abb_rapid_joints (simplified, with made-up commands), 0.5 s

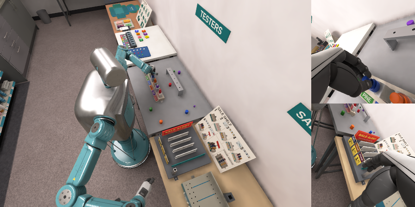R joints 123 116 -113 108 114 -81 -67, 279 -485 187, 0 0 -100, 51 86 0, 96, tips 15 -12 123, 24 105 124, 4 106 125. L joints -40 71 21 141 22 -108 119, 273 486 121, 4 13 -99, -16 -98 -14, 4, tips 15 -39 123, 25 -56 124, 6 -59 124. Torso joints 339. Base. Camera 355 -535 1114, -4 56 -83, 100 4 -2
T_ROB_R: MoveAbsJ [123.2,115.6,-112.5,107.7,113.5,-80.5,-66.9], v10, fine, tool0;
T_ROB_R: g_MoveTo 96.0;
T_ROB_R: Set_thumb [15.1,-12.0,123.1];
T_ROB_R: Set_index [24.0,105.3,124.4];
T_ROB_R: Set_middle [4.2,106.3,125.3];
T_ROB_L: MoveAbsJ [-39.5,71.1,20.7,141.5,22.3,-107.7,118.7], v10, fine, tool0;
T_ROB_L: g_MoveTo 3.7;
T_ROB_L: Set_thumb [15.5,-39.0,122.7];
T_ROB_L: Set_index [24.6,-56.3,124.4];
T_ROB_L: Set_middle [6.2,-59.1,124.4];
Set_torso [339.1];
Set_base [0.0,0.0,0.0];

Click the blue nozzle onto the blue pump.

T_ROB_R: MoveAbsJ [123.2,115.5,-112.4,108.0,113.5,-80.5,-66.5], v10, fine, tool0;
T_ROB_R: Set_thumb [15.0,-12.0,123.1];
T_ROB_R: Set_index [23.2,105.6,124.3];
T_ROB_R: Set_middle [4.1,106.3,125.3];
T_ROB_L: MoveAbsJ [-37.4,74.2,11.1,141.9,15.6,-109.0,125.4], v80, fine, tool0;
T_ROB_L: g_MoveTo 0.0;
T_ROB_L: Set_thumb [17.5,-58.0,114.7];
T_ROB_L: Set_index [21.6,-47.2,121.4];
T_ROB_L: Set_middle [5.9,-47.8,120.1];
Set_base [0.1,0.0,0.0];
